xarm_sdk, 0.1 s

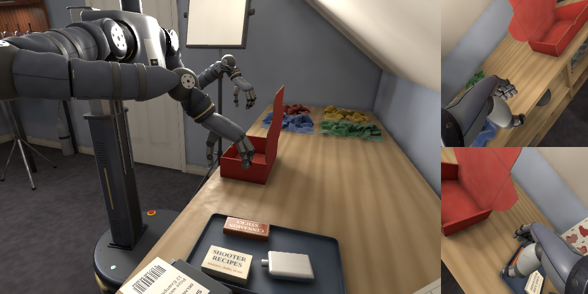R 445 -335 898, 0 0 -100, 98 20 0, 68, tips 15 5 124, 21 88 125, 4 89 125, -12 89 122, -28 91 109. L 419 301 899, 0 0 -100, -86 50 0, 48, tips 16 -15 124, 22 -78 125, 4 -78 126, -12 -78 122, -27 -80 109. Base. Camera 528 -899 1177, -17 91 -39, 98 18 0
right.set_servo_cartesian([444.7, -335.1, 898.5, -179.8, -0.1, 101.5])
right.set_gripper_position(602)
right.move_thumb(15.3, 5.3, 124.4)
right.move_index(21.1, 88.2, 125.4)
right.move_middle(3.6, 88.5, 124.9)
right.move_ring(-12.2, 89.0, 121.6)
right.move_little(-27.6, 91.0, 108.6)
left.set_servo_cartesian([419.3, 300.7, 898.5, -180.0, 0.2, -120.2])
left.set_gripper_position(423)
left.move_thumb(15.5, -15.3, 124.4)
left.move_index(21.5, -78.2, 125.2)
left.move_middle(4.1, -77.8, 125.8)
left.move_ring(-12.5, -77.7, 122.0)
left.move_little(-27.5, -79.9, 109.3)
base.move(0.0, 0.0, 0.0)

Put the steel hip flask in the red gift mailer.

right.set_servo_cartesian([474.1, -372.4, 898.5, -179.7, -0.1, 82.1])
right.set_gripper_position(604)
right.move_thumb(15.3, 5.4, 124.4)
right.move_index(21.0, 88.2, 125.3)
right.move_middle(3.6, 88.7, 124.9)
right.move_ring(-12.2, 89.2, 121.6)
right.move_little(-27.6, 91.0, 108.7)
left.set_servo_cartesian([419.6, 300.5, 898.5, -180.0, 0.2, -120.2])
left.set_gripper_position(422)
left.move_thumb(15.9, -15.7, 124.4)
left.move_index(21.5, -78.3, 125.2)
left.move_middle(4.4, -77.9, 125.1)
left.move_ring(-12.5, -77.8, 122.0)
left.move_little(-27.6, -80.0, 109.3)
base.move(0.2, 0.0, 0.0)
